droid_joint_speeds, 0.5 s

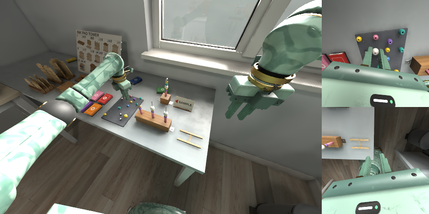R joints 136 47 -108 121 -100 102 -142, 440 -188 212, 0 1 -100, 0 -100 -1, 26. L joints 76 28 -46 64 99 -128 33, 646 285 40, 1 0 -100, -57 -82 0, 19. Torso joints 204. Base. Camera 206 11 475, 66 9 -74, 14 -99 0

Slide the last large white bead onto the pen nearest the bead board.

[0.00, 0.00, 0.00, 0.00, 0.00, 0.00, 0.00, 0.76, 0.32, 0.19, -0.35, 0.62, 0.85, -0.43, 0.93, 0.87, 0.000, 0.000, 0.000, 0.000]
